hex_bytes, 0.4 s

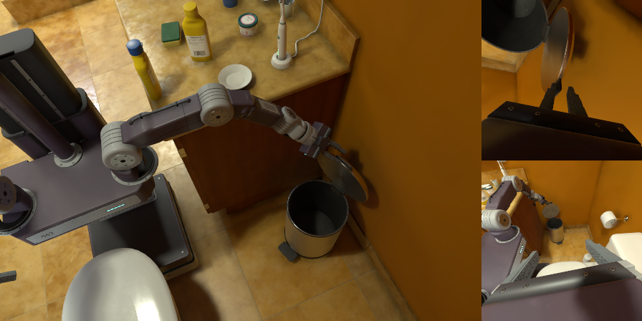R -514 691 93, 72 61 32, 48 -11 -87, 110. L 249 1054 607, 73 67 -12, 52 -43 74, 26. Camera 1671, -8 87 50, 100 9 0

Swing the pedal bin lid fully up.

8008008008008008000008149E390470581C682C42
